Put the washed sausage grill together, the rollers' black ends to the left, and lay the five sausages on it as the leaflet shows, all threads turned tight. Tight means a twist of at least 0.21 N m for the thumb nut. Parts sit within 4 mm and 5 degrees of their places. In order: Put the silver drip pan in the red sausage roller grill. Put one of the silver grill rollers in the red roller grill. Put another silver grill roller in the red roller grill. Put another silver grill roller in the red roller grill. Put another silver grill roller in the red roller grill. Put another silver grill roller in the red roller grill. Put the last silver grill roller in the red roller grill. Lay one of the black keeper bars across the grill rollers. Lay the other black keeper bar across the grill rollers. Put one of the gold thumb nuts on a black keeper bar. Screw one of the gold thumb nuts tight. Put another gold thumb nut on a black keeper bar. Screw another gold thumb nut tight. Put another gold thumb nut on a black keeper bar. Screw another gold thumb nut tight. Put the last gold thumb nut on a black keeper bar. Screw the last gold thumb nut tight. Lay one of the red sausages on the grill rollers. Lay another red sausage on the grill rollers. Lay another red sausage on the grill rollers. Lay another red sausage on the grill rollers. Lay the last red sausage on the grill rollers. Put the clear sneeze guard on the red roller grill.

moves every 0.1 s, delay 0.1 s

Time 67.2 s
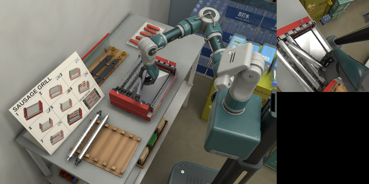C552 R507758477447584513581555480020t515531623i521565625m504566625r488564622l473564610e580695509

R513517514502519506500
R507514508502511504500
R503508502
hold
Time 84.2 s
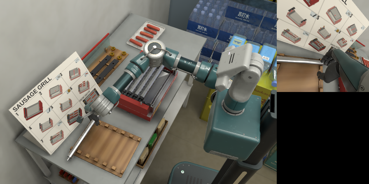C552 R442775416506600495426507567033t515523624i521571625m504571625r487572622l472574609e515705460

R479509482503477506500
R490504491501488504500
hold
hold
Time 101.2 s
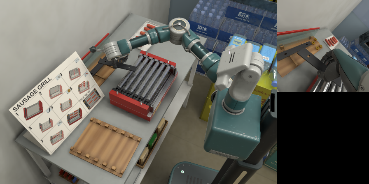C552 R471760500499600500526501597029t516526624i521570625m504570625r488568622l472567609e546700497

R517497476499547499500e477479477
R516496476500547499500e480482478
R515497476499546499500e483487481
R513497475499546499500e487497487
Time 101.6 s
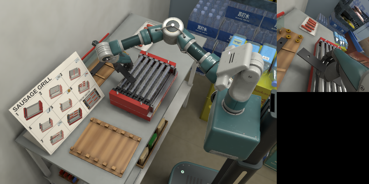C552 R478760490500600500583500555029t515526624i521570625m504569625r488568622l472567609e536692487

R512497474499547500500
R511498473499547499500
R510498473499547499500
R509497473499546499500
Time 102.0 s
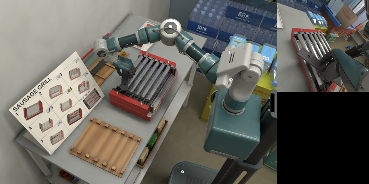C552 R482759481500600500600500502029t515526624i521570625m504569625r488568622l472567609e535693486

R508498472499546500500
R506499471499547500500e516501514
R505499471499547500500e520499516
R504499470499547500500e525501519
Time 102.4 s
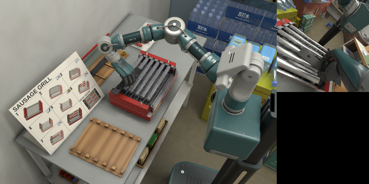C552 R485758471500600500581500442029t515526624i521570625m504569625r488568622l472567609e540695491

R503499470498547500500e529504521
R501499469498547501500
R500499469499547501500
R500499469499546500500
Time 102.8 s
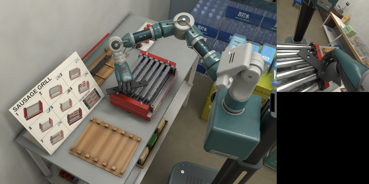C552 R486758459500600500531500405029t515526624i521570625m504569625r488568622l472567609e551694499

R500499470499545500500
R500500471498542501500
R500500477498533501500e517488504
R500500484499522501500
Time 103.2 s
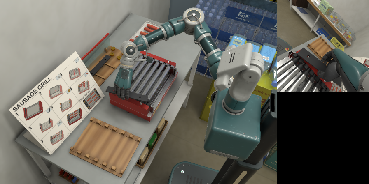C552 R486758448500600500472500404029t515526624i521570625m504569625r488568622l472567609e562691503

R499500492499511501500
hold
hold
hold
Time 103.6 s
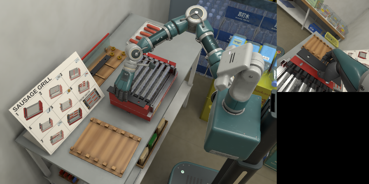C552 R486758446500600499459499409029t515526624i521570625m504569625r488568622l472567609e564688504

hold
R503503502
R506507506500499500500
R508510508
R507510508500499500500
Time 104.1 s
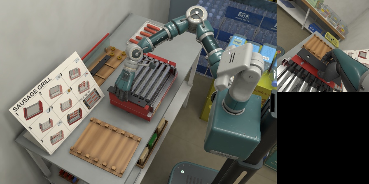C552 R487760447500600499459499409029t515526624i521570625m504569625r488568622l472567609e566689504

R504508504500499500500
R502506501
R501503499
R501502499
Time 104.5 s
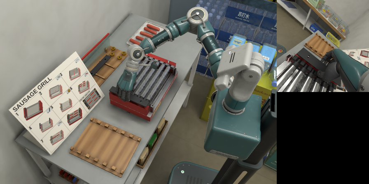C552 R489763449500600498461498408029t515526624i521570625m504569625r488568622l472567609e567692505

R501501500
R502501501
R502501502
R502501502
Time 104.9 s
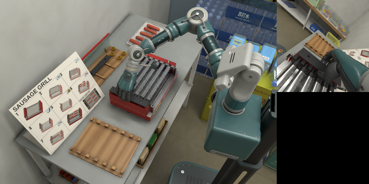C552 R489764450500600498461498408029t515526624i521570625m504569625r488568622l472567609e567692506

R501501500
R500501497
R500501496
R499500496
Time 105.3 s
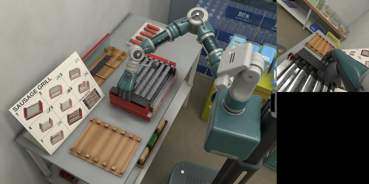C552 R489765450500600498461498408029t515526624i521570625m504569625r488568622l472567609e567692506

R500500498
R501500499
Rt501518495i500491498r499497499
hold
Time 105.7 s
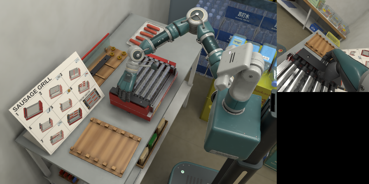C552 R489765450500600498461498408029t515525624i521570625m504569625r488568622l472567609e567692506

hold
R501501500
R501503499
R501505499
R501506499
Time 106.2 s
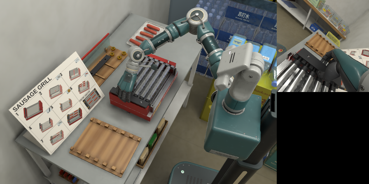C552 R489766450500600498461498408029t515526624i521570625m504569625r487568622l472567609e567693506

R500505499
R500504499t500514496i500493498m500497499r500498499
Rt500505499i500498500m500499500r500499500
Rt500499500i500501500m500501500r500501500l500501500
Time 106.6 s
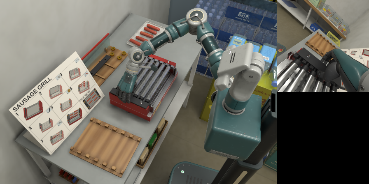C552 R489767450500600498461498408029t516526624i521570625m504569625r487568621l472567609e567693506

Rt500498500i500501500m500501500r500501500l500502500
Rt500498500i500501500m500502500r500502500l500503500
Rt500497500i500502500m500502500r500502500l500503500
Rt499492501i500505500m500505500r500507500l500507500
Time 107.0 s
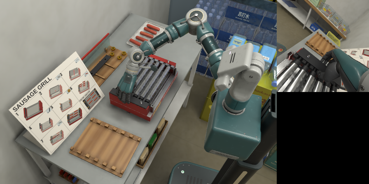C552 R489767450500600499461499408032t516525624i521572625m504571625r486570622l472570609e566693506

Rt499491501m500504500l500508500
Rt499490501i500502500r501505500
Rt499493500
Rt499496500
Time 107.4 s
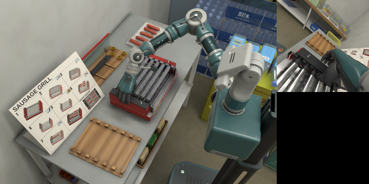C552 R489768450500600498461499408045t515516625i521576625m504576625r487576622l472578609e566694506

hold
Rt500499500
Rt500501500
Rt500502500
Rt500503500
R501497499
R501493498t500503500
R501487500500498501500t500501500i500501500m500501500r500501500l500501500
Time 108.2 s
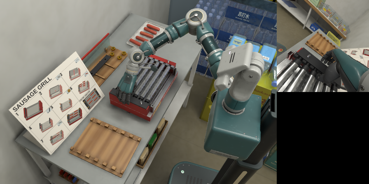C552 R489768450500600498461498408045t515516625i521576625m504576625r487576622l472578609e567694506

R501481504499493501500
R503482513499484500500
R506487523500472500500
R509494532501461500500
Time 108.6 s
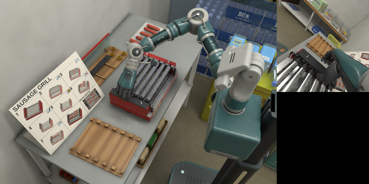C552 R489762452499600497470497405045t515517625i521577625m504577625r487577622l472579609e568693506

R510498537501454500500
R510500539501450500500e471504489
R509500539501449500500e467501486
R507500538501449500500
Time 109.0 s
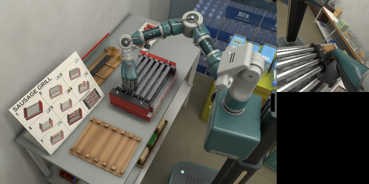C552 R493760467499600498529498404045t515517625i521577625m504577625r487577622l472579609e560696504

R505501537501450499500
R503500536502450500500
R500500534502450500500
R498500532502449500500
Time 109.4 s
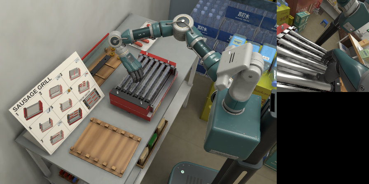C552 R494761483500600497583498445045t515517625i521577625m504577625r487577622l472579609e550697499

R495500531502449500500e487494490
R491500529502449501500e490491492
R488500527502450501500
R484500525502450501500
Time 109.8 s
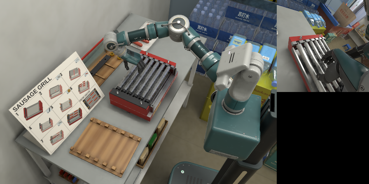C552 R492761496501600498599500511045t515517625i521577625m504577625r487577622l472579609e546695495

R481500524502449501500
R478502523501449501500
R475505521501449501500
R472509518501449501500
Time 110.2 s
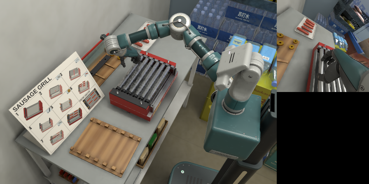C552 R485761506501600499569501572045t515517625i521577625m504577625r487577622l472579609e547692496

R469514516501449501500e509501506
R466518515501449501500
R464519514501449502500
R462520513501449502500
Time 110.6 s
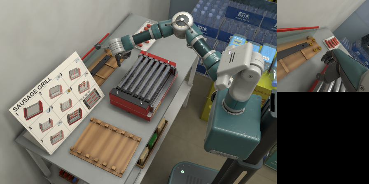C552 R472767513501600499507501600045t515517625i521577625m504577625r487577622l472579609e550693498

R460520512501449502500
R461519510501452502500
R464517508500457502500
R468514506500462502500
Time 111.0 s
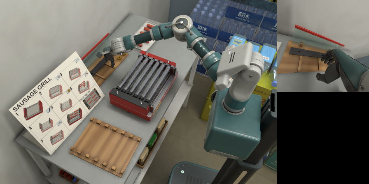C552 R457775518502600499442502581045t515517625i521577625m504577625r487577622l472579609e551699500

R475510505501470502500
R483507503501479502500
R491503500501489502500
hold
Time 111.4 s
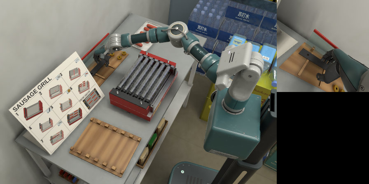C552 R446780520501600499413501550045t515517625i521577625m504577625r487577622l472579609e547707498

R500498498
hold
hold
R501501499501501501500
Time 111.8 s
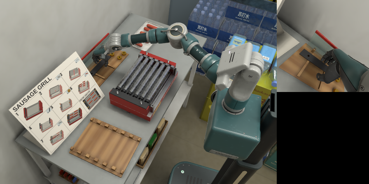C552 R445780521500600500412500547045t515517625i521577625m504577625r487577622l472579609e547708498

R501502499502502503500
R501507499503503505500
R501512500503503506500
R501517499502502504500
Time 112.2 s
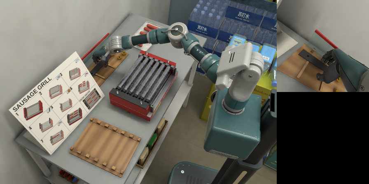C552 R445782521495600502413495550045t515517625i521577625m504577625r487577622l472579609e548708498

R501517499501501502500
R501513498e495505497
R501508499
R501503498
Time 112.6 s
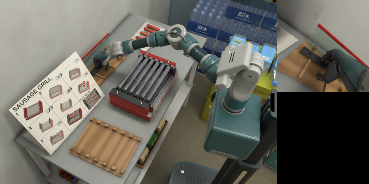C552 R445789521493600504414492551045t515517625i521577625m504576625r487577622l472579609e547710498

R501503498
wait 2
Rm500501501
R503502497m500502501
R506502495
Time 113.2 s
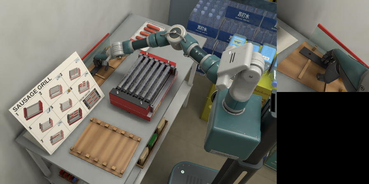C552 R445789521492600504414491551044t515517625i521576625m504576625r487577622l472579609e547710498

R510503493
R513503491i499500500
R514503491
R514503491m501497500
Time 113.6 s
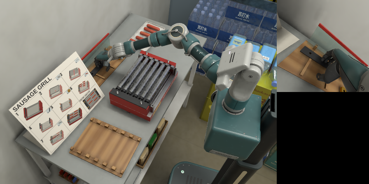C552 R447789520492600504414491551047t515517625i521577625m504580626r487577622l472579609e549709500

R512503492m501496500
R509502494i501500500
R505497496m500495500
R502493499499500498500
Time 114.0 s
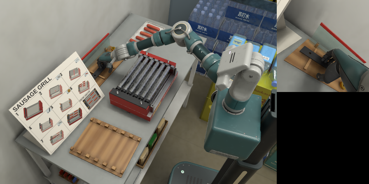C552 R451789517492600504414491551046t515517625i520577625m505579625r487577622l472579609e553708501

R494488503498498496500
R487486507497497495500m499501500
R484489507497496495500
R487494506498496495500m500502500
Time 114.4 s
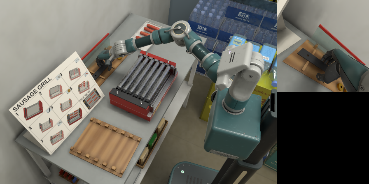C552 R448785519497600501413497548044t515517625i521577625m504576625r487577622l472579609e548708499

R493497503
hold
hold
hold
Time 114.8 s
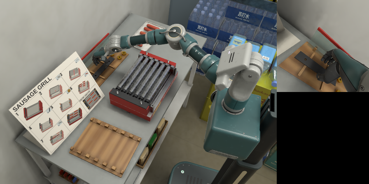C552 R445784521501600500411501546045t515517625i521577625m504577625r487577622l472579609e546709497

hold
R501502498
R501505498
R502509497
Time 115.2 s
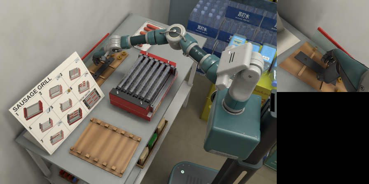C552 R445785521501600500411501546045t515517625i521577625m504577625r487577622l472579609e546709497

R502511497
R502511498
R501509499
R501506499
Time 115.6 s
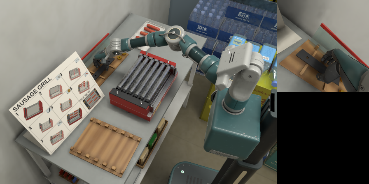C552 R446789520501600500411501546045t515517625i521577625m504577625r487577622l472579609e545711497

R501503498
R501501498
hold
hold
